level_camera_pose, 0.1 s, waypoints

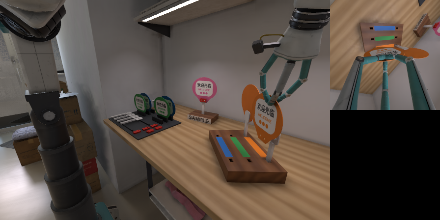R 304 125 429, 11 89 44, 56 -42 72, 0, tips 0 -4 199, 4 3 199, -6 4 200. Base. Camera 1209, -1 31 95, 100 4 0
R576531357511589544556458572000t500500500i500500500m500500500 B500500500

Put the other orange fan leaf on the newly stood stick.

R579532356511589544556458572012t500513495i484490493m517489492
